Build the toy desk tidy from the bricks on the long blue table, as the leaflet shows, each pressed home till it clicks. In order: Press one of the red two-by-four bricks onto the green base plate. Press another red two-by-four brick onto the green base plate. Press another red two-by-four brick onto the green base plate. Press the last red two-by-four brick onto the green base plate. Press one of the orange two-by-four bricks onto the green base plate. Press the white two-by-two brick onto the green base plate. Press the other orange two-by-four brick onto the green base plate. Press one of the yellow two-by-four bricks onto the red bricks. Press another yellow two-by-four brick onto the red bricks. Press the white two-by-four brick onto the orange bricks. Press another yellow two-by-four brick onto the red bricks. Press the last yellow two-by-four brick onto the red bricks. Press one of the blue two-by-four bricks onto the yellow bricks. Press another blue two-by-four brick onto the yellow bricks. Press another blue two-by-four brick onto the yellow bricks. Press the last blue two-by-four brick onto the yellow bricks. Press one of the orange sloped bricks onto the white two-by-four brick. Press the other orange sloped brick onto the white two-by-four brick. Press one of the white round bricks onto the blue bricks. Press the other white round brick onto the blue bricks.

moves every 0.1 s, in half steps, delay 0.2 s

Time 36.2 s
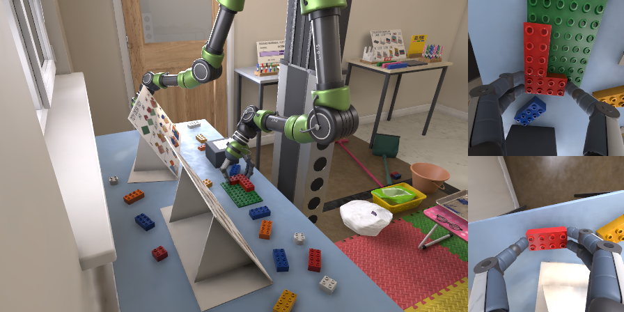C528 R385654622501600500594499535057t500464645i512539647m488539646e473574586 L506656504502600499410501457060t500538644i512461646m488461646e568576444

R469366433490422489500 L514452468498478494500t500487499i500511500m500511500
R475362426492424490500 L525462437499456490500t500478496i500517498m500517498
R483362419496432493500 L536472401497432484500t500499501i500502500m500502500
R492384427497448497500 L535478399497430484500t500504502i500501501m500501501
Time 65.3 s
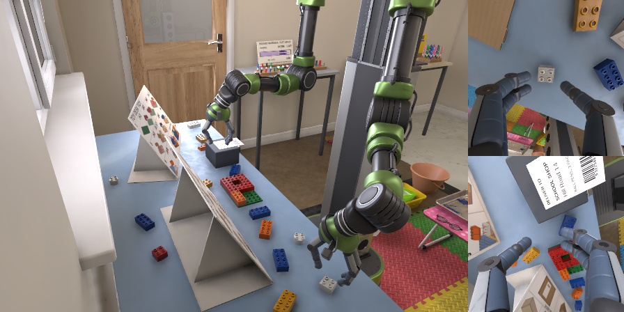C528 R487629528500600501599500511046t500468645i512531646m488531647e573581583 L562648385500600500423500564046t500532645i512468646m488469647e607575452

L501530502498500501500t500487497i500510498m500510498
Lt500498500i500501500m500502500
Lt500503501i500499501m500498501
Lt500504502i500497502m500498501
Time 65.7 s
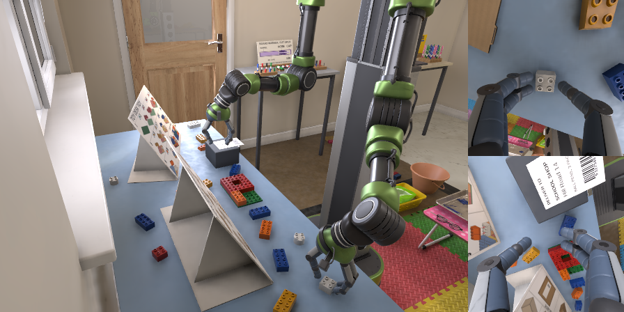C528 R487630528500600501599500511046t500468645i512531646m488531647e573581583 L562657385500600500423500564035t500525644i512473645m488474646e606574450

Lt500493499i500505500m500506499
Lt500482495i500513497m500514497
Lt500496500i500505500m500504500
Lt500499500i500502500
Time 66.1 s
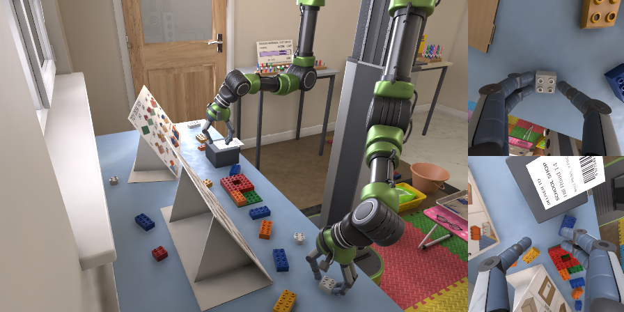C528 R488629528500600501599500511046t500468645i512531646m488531647e573581583 L562657385500600500423500564034t500525645i512474646m488475646e606574450

Lt500491497i500508498m500508498
Lt500482493i500515495m500515495
Lt500480491i500516494m500516494
Lt500480492i500517495m500517494
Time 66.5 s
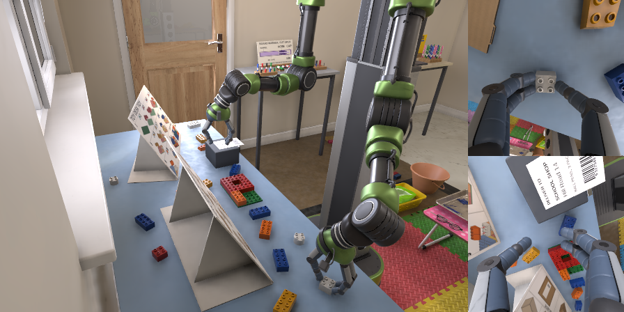C528 R488630528500600501599500511046t500468645i512531646m488531647e573581583 L562657385500600500423500564028t500522645i512476646m488477646e606574450

hold
hold
L501486502
L499472504
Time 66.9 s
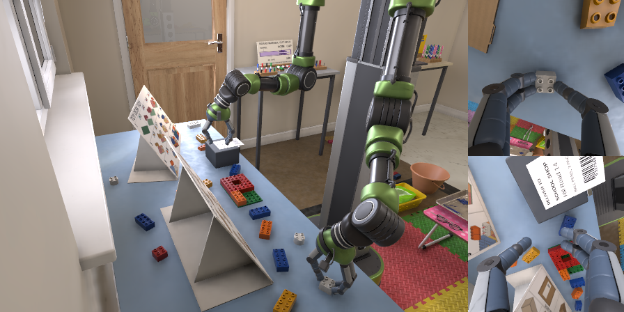C528 R488630528500600501599500511046t500468645i512531646m488531647e573581583 L562657385500600500423500564026t500520644i512477646m488478646e606574450

L492450520500504500500
L481436543500510500500
L465436576500514500500
L449448604500518500500
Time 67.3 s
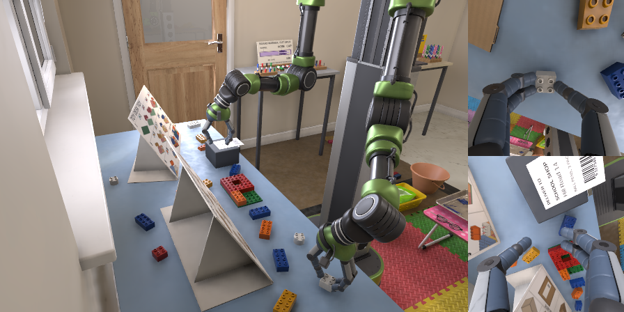C528 R488630528500600501599500511046t500468645i512531646m488531647e573581583 L562653386500600500424500565026t500520644i512477646m488478646e607575452

L440468626500518500500
L436482634500520500500
L437494636502520499500
L436498634502520499500
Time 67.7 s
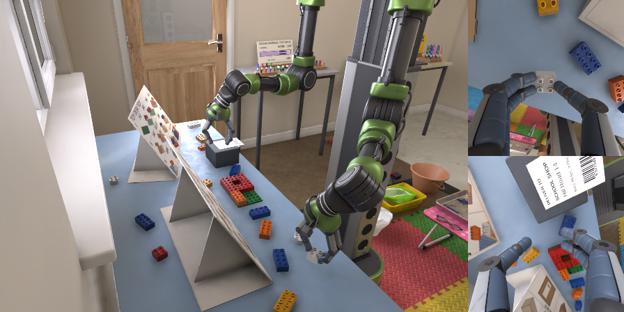C528 R488630528500600501599500511046t500468645i512531646m488531647e573581583 L554644400500600499430501571026t500520644i512477646m488478646e609578463

L436500634501520502500
L435500636501520502500
L435498636501520502500
L435498636502520499500
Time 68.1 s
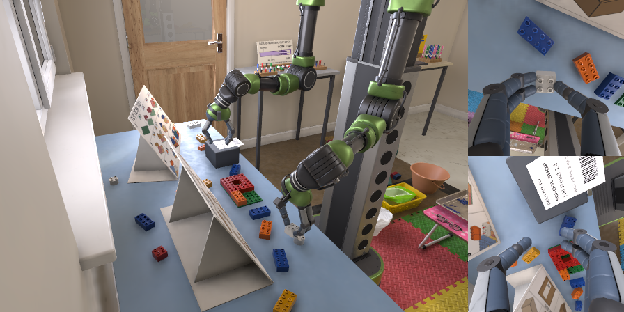C528 R487630528500600501599500511046t500468645i512531646m488531647e573581583 L543644423501600499439501579026t500520644i512477646m488478646e611580473

L436498634502520499500
L436500634503520501500
L436504634501520502500
L435508632501518502500
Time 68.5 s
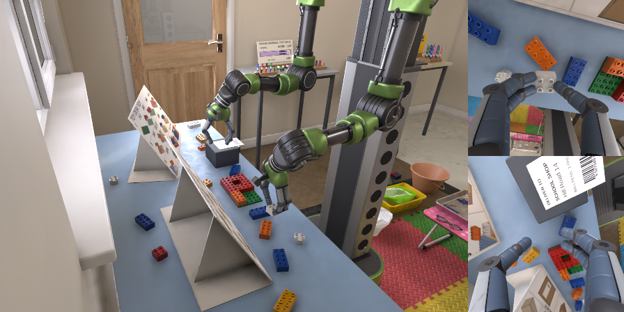C528 R487630528500600501599500511046t500468645i512531646m488531647e573581583 L532644446501600499448502586026t500520644i512477646m488478646e612580478

L444516614501516502500
L455524591503514501500
L471532557
L482536527
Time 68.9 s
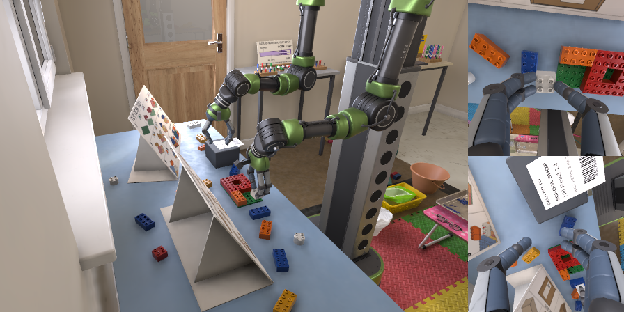C528 R487630528500600501599500511046t500468645i512531646m488531647e573581583 L521645468501600498458502591026t500520644i512477646m488478646e609580479

L492534507
L495528498
hold
hold
